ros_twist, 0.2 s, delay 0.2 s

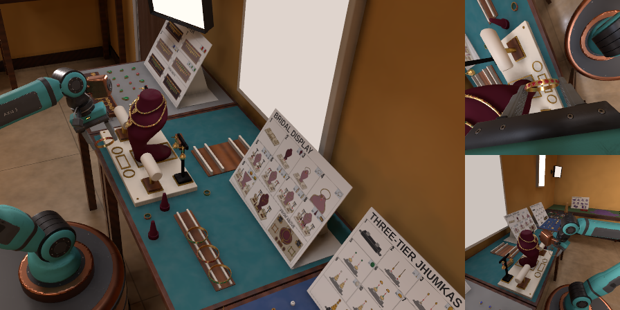R 263 87 154, 37 -4 -93, -92 -14 -36, 63. Camera 473 -1267 1125, 12 79 -60, 99 -11 6

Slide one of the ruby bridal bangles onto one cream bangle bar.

twist: {linear: {x: -0.017, y: 0.066, z: -0.007}, angular: {x: -0.29, y: -0.15, z: -0.04}}
gripper: {position: 0.053}
